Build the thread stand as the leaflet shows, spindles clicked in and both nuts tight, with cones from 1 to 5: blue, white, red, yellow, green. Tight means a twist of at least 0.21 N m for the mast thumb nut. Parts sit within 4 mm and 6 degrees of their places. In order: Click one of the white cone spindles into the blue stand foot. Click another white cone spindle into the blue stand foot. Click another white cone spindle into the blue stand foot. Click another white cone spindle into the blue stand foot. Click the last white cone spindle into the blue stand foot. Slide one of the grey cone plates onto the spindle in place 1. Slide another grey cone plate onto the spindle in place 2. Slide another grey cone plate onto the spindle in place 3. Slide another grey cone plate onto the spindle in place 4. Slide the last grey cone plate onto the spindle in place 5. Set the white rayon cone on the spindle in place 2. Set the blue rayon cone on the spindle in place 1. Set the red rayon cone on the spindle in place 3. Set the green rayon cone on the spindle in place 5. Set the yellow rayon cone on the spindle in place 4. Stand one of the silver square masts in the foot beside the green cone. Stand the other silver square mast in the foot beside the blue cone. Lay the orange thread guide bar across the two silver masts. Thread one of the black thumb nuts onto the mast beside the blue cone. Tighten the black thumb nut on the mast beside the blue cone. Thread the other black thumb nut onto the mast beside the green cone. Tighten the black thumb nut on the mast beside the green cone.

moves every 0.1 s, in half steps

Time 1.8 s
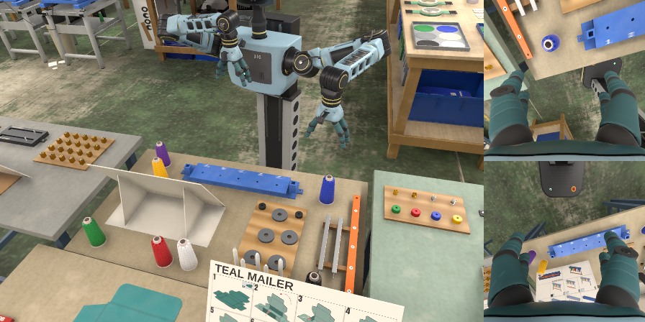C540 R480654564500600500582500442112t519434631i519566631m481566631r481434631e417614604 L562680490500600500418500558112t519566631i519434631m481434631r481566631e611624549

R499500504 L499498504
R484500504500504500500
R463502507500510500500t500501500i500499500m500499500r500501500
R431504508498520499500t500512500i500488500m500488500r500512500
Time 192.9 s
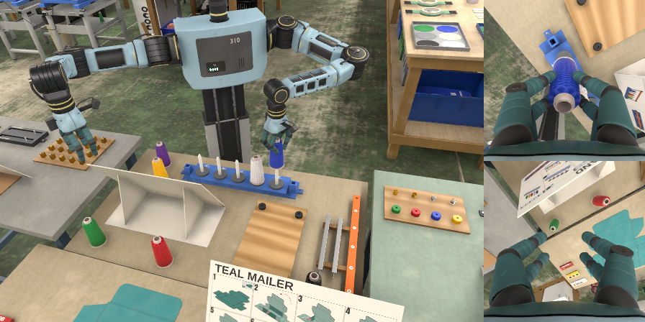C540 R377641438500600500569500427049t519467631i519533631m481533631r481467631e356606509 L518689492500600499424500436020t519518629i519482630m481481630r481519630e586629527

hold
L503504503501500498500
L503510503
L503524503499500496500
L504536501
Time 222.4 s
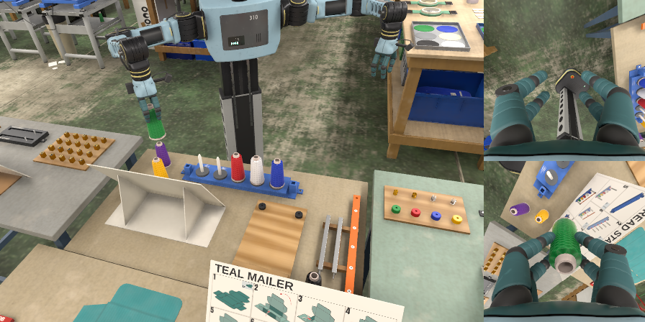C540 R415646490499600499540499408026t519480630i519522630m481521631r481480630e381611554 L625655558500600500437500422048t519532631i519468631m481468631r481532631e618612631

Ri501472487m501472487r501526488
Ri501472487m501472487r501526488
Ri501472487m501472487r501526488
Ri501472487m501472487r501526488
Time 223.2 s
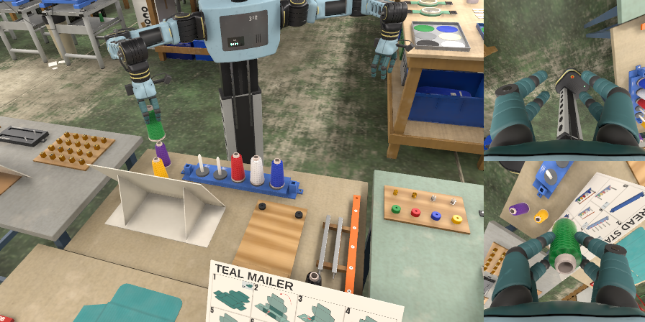C540 R414647488500600500540500408026t519480630i519522630m481521630r481480630e381611555 L625655556500600500437500422048t519532631i519468631m481468631r481532631e618612631

R498500499i502472487m502472487r502526488
Ri502472487m502472487r502526488
Ri502472487m502472487r502526488
R501498504i502472487m502472487r502526488
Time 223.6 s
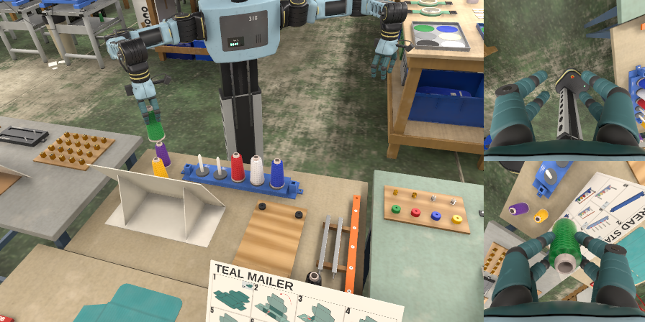C540 R414647488500600500540500408026t519480630i519522630m481521630r481480630e381611555 L625655556500600500437500422048t519532631i519468631m481468631r481532631e618612631

R516498510500506500500i502472487m502472487r502526488
R537500518500514500500i502472487m502472487r502526488
R559506535500526500500i502472487m502472487r502526488
R576518548501534498500t499517494i502472487m502472487r502526488
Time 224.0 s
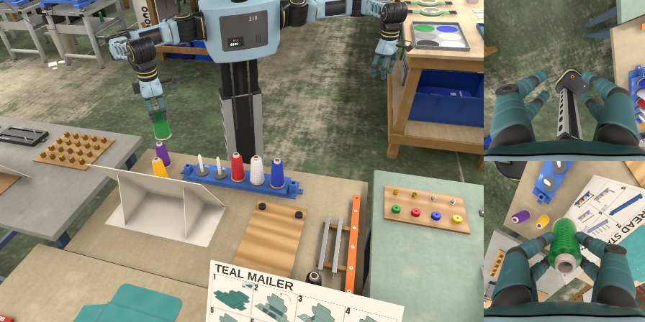C540 R421648491499600500531500405026t519480630i519522630m481521630r481480630e381611554 L625655556500600500437500422048t519532631i519468631m481468631r481532631e618612631

R581536559501540498500i502472487m502472487r502526488
R580556565501542498500i502472487m502472487r502526488
R567574566501544498500i502472487m502472487r502526488
R555586565501544498500i502472487m502472487r502526488
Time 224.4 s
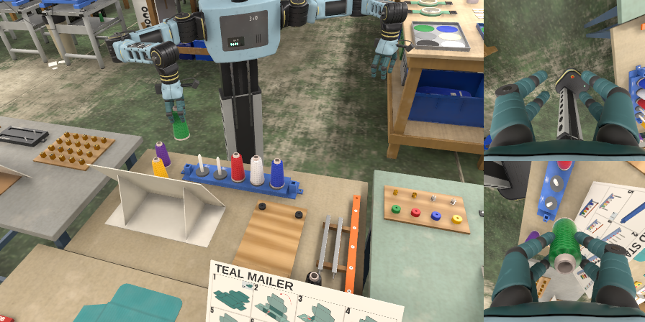C540 R434658502499600499506500400026t519480630i519522630m481521630r481480630e380613555 L625655556500600500437500422048t519532631i519468631m481468631r481532631e618612631

R543592561501544498500i502472487m502472487r502526488
R536596559501544498500i502472487m502472487r502526488
R526598557501542498500i502472487m502472487r502526488
R519596551501540498500i502472487m502472487r502526488e491516512
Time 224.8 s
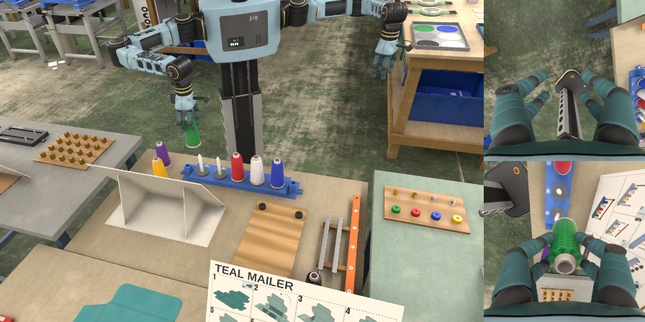C540 R440675511499600500480500402026t519480630i519522630m481521630r481480630e379617557 L625655556500600500437500422048t519532631i519468631m481468631r481532631e618612631

R511586542501534498500i502472487m502472487r502526488
R506572531501526498500i502472487m502472487r502526488
R503554519501516498500i502472487m502472487r502526488
R499540510i502472487m502472487r502526488
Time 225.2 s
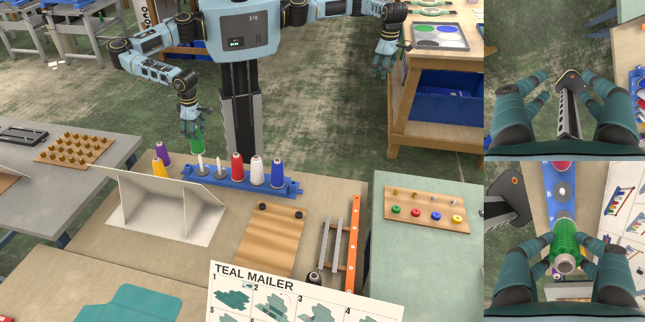C540 R442687516500600500466500406026t519480630i519522630m481521630r481480630e379620558 L625655556500600500437500422048t519532631i519468631m481468631r481532631e618612631

R499522504i502472487m502472487r502526488
Ri502472487m502472487r502526488
Ri502472487m502472487r502526488
Ri502472487m502472487r502526488
Ri502472487m502472487r502526488
Ri502472487m502472487r502526488
Ri502472487m502472487r502526488
Ri502472487m502472487r502526488
Ri502472487m502472487r502526488
Ri502472487m502472487r502526488
Ri502472487m502472487r502526488
Ri502472487m502472487r502526488
Ri502472487m502472487r502526488
R498500501i502472487m502472487r502526488
Ri502472487m502472487r502526488
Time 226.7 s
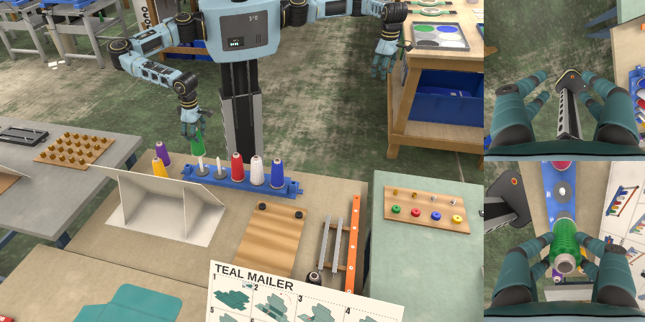C540 R442689516500600500466500406026t519480630i519522630m481521630r481480630e379621558 L625655556500600500437500422048t519532631i519468631m481468631r481532631e618612631

R499506502499500498500i502472487m502472487r502526488
R499514504i502472487m502472487r502526488
R499526504499500496500i502472487m502472487r502526488
R499540502i502472487m502472487r502526488
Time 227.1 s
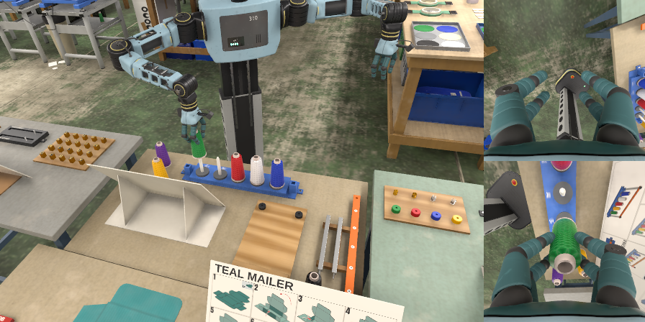C540 R442692516502600500466500406026t519480630i519522630m481521630r481480630e378621558 L625655556500600500437500422048t519532631i519468631m481468631r481532631e618612631

R499556502499500498500t499517495i502472488m502472487r502526488
R499570502i502472488m502472487r502526488
R499578502t499517494i502472487m502472487r502526488
R498578501i502472487m502472487r502526488
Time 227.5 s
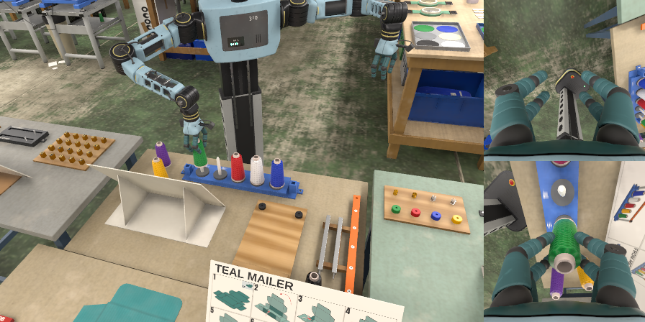C540 R442704516502600500466500406026t518479631i519522630m481521630r481480630e380625557 L625655556500600500437500422048t519532631i519468631m481468631r481532631e618612631

R499566504i502472488m502472487r502526488
R499550504i502472487m502472487r502526488
R499530502i502472487m502472487r502526488
R499518502t500511497i501483494m501482494r501517494
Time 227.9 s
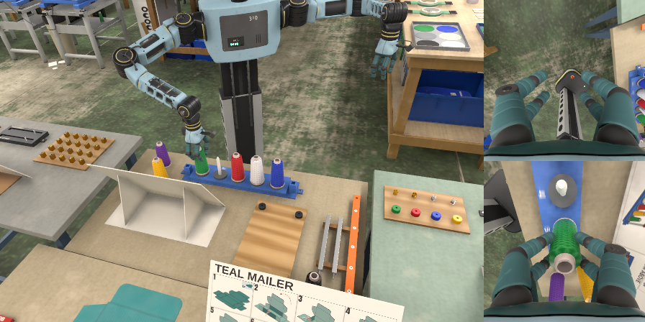C540 R442713516502600499466500406026t518479631i519522630m481521630r481480630e382628556 L625655556500600500437500422048t519532631i519468631m481468631r481532631e618612631

Rt500502499i500497499m500497499r500503499
Rt500498500i500502500m500502500r500498500
Rt500496500i500503500m500504500r500496500
Rt500491500i500507500m500507500r500492500
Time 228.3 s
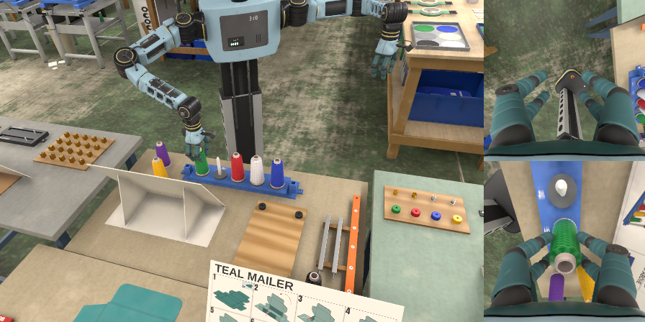C540 R442714516502600499466500406033t519476631i519525630m481525631r481477631e382629556 L625655556500600500437500422048t519532631i519468631m481468631r481532631e618612631

Rt500489500i500511500m500510500r500489500
Rt500493500i500508500m500507500r500492500
Ri500503500m500504500
hold
hold
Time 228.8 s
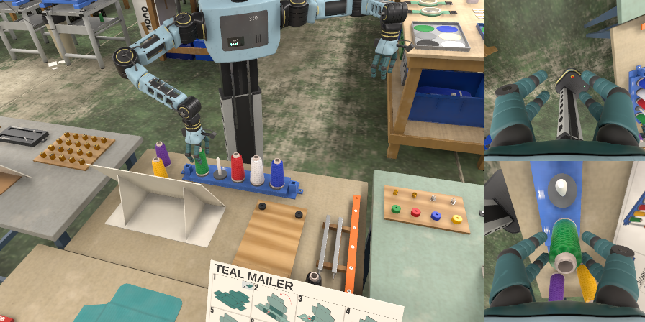C540 R442714516502600499466500406049t519468631i519532631m481532631r481468631e382629556 L625655556500600500437500422048t519532631i519468631m481468631r481532631e618612631

R498480501
R498458501
R494432500
R486422498500504500500t500498500i500502500m500502500r500498500e482466514
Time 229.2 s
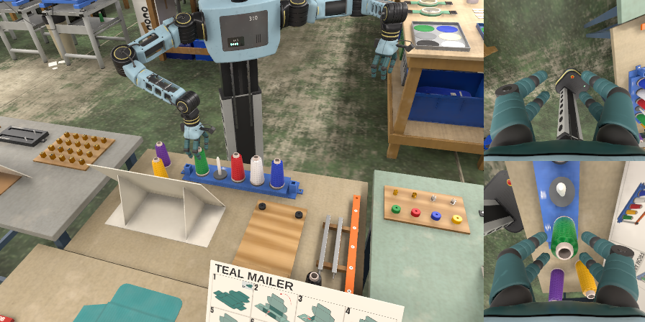C540 R442706516502600499466500406048t519468631i519532631m481532631r481468631e381627557 L625655556500600500437500422048t519532631i519468631m481468631r481532631e618612631

R464428494502510501500
R439444490502516501500
R410466488502522501500
R387486488501528502500
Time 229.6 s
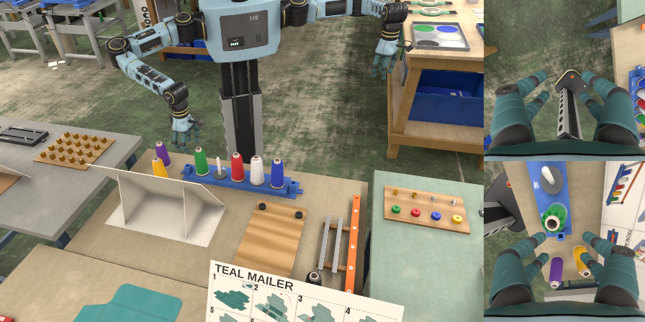C540 R431697514502600499456500410052t519466631i519534631m481534631r481467630e376621563 L625655556500600500437500422048t519532631i519468631m481468631r481532631e618612631

R375500493501532502500
R372510497501534502500
R376516500501532502500
R384520502501528502500
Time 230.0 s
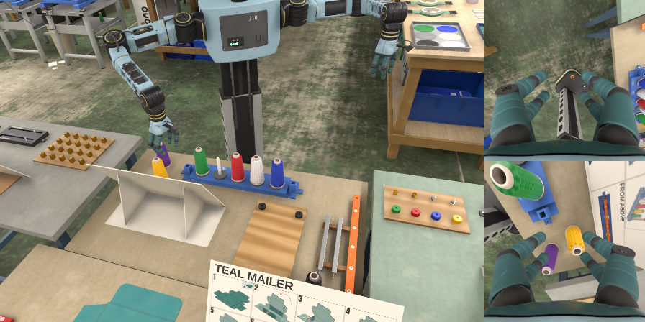C540 R409699513501600500440501420052t519466631i519534630m481534631r481467630e370617573 L625655556500600500437500422048t519532631i519468631m481468631r481532631e618612631

R406526504501522502500
R432530505499516502500
R462532504499510502500
R483528502
